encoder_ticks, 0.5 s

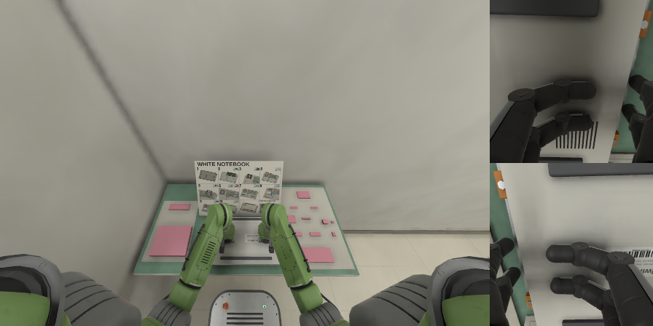R joints -19 -19 24 100 132 131 61, 364 -100 28, 1 0 -100, 0 100 0, 38, tips 18 -68 147, 18 -14 125, -18 -14 125, -18 -68 146. L joints -21 -19 24 99 132 131 63, 363 89 29, 1 0 -100, 0 100 0, 39, tips 18 68 147, 18 14 125, -18 14 125, -18 68 147. Torso joints 826. Base. Camera 107 0 823, 68 0 -73, 0 -100 0
1833,1833,2315,3182,3555,3534,2747,38,18,-68,147,18,-14,125,-18,-14,125,-18,-68,146,1809,1835,2321,3174,3555,3535,2770,39,18,68,147,18,14,125,-18,14,125,-18,68,147,826,0,0,2048

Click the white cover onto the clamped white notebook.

1836,1826,2326,3187,3543,3553,2731,42,18,-68,147,18,-9,133,-18,-9,133,-18,-68,147,1815,1827,2331,3178,3544,3553,2753,44,18,69,147,18,8,133,-18,7,134,-18,68,147,824,0,0,2048
